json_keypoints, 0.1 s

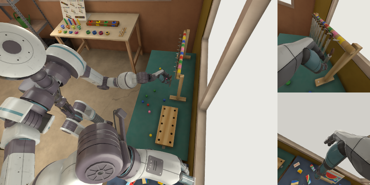R 710 -264 745, 0 0 -100, 100 0 0, 119, tips 21 -14 152, 30 130 154, 6 130 155. L 647 443 241, 77 -8 -64, -9 -100 1, 1, tips 21 -42 153, 25 -73 155, 9 -55 79. Base. Camera 717 -313 1253, -24 50 -83, 96 26 -13
{"right": {"points": [709.7, -264.0, 865.5, 640.7, -264.1, 745.2, 779.7, -263.9, 745.8], "thumb": [21.3, -13.6, 151.9], "index": [30.0, 129.6, 153.6], "middle": [5.7, 130.3, 154.5]}, "left": {"points": [554.6, 452.3, 317.4, 645.5, 432.5, 240.9, 647.6, 453.9, 240.8], "thumb": [21.3, -42.0, 152.9], "index": [24.8, -72.8, 155.3], "middle": [8.9, -54.9, 79.1]}, "base": [0.0, 0.0, 0.000]}

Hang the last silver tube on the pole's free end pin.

{"right": {"points": [709.7, -264.0, 864.8, 640.5, -264.1, 744.6, 779.5, -263.9, 745.0], "thumb": [21.2, -13.5, 151.9]}, "left": {"points": [555.5, 444.5, 326.1, 647.5, 445.2, 248.4, 645.1, 465.1, 248.3], "thumb": [22.6, -51.2, 150.3], "index": [26.1, -62.7, 152.2], "middle": [8.9, -54.9, 79.0]}, "base": [-0.1, 0.1, 0.000]}
